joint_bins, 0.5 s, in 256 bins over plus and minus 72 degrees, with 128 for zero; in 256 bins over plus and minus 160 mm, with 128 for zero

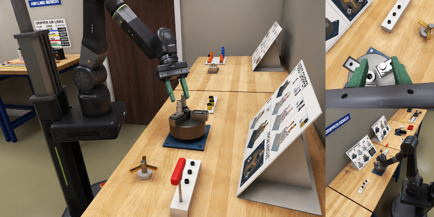R joints 16 24 115 -66 33 -72, 459 -261 177, 22 -59 -78, -94 -35 0, 42. Torso joints 482. Base. Camera 459 -1055 495, -7 91 -41, 100 4 -8

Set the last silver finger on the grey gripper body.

113 134 104 148 146 113 97 128 128 128 128
